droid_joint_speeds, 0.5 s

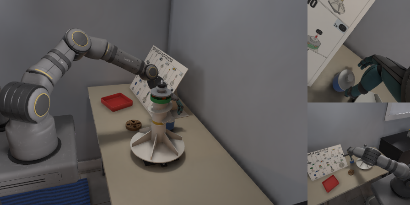R joints 122 -62 134 78 21 27 38, 591 217 100, -1 -1 -100, 96 -26 -1, 69, tips 12 -2 104, 17 80 105, 3 80 105. Torso joints 499. Base. Camera 193 -678 657, 30 83 -47, 95 -31 5

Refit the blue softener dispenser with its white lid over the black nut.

[0.01, -0.01, 0.00, 0.00, 0.00, 0.00, 0.00, 0.14, 0.000, 0.000, 0.000, 0.000, 0.000, 0.000, 0.000, 0.000, 0.000, 0.000, 0.000, 0.000, 0.000]
